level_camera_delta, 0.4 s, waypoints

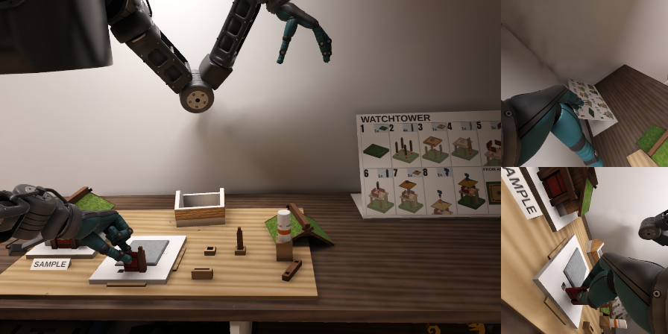R -271 395 709, 62 79 4, 7 -10 99, 0, tips 15 39 124, 16 54 126, 7 45 63, -10 43 56. L 134 24 1019, 0 100 0, -100 0 5, 96, tips 15 12 123, 21 -106 124, 4 -106 125, -13 -107 122. Base. Camera 456, -1 29 96, 100 4 0

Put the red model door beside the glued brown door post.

R500500500500500500508t500489500i499512499m500500502r500499502 L500500500 B500500500
